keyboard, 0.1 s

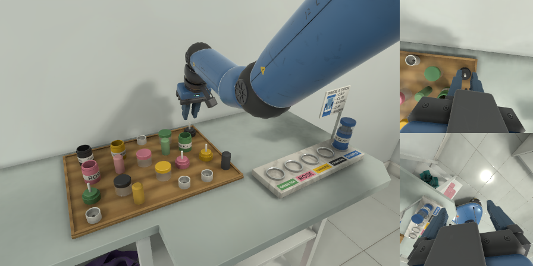R 664 270 693, 0 100 0, 97 0 -24, 94. L -31 386 780, -15 93 34, 92 0 40, 22. Base. Camera 475, 0 51 86, 100 -1 0

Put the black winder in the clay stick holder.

-
